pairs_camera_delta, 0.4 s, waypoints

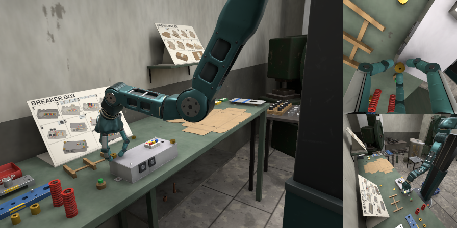R -215 149 837, 5 96 27, 78 13 -62, 34, tips 0 -25 152, 22 13 152, -22 13 152. Base. Camera 433, -6 -96 -27

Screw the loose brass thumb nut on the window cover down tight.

position x=+4 y=-1 z=-11 grip=+2 thumb thumb_x=+0 thumb_y=-1 thumb_z=+0 index index_x=+0 index_y=+0 index_z=+0 middle middle_x=+0 middle_y=+0 middle_z=+0 | base forward=+0 left=+0 turn_left=+0.0
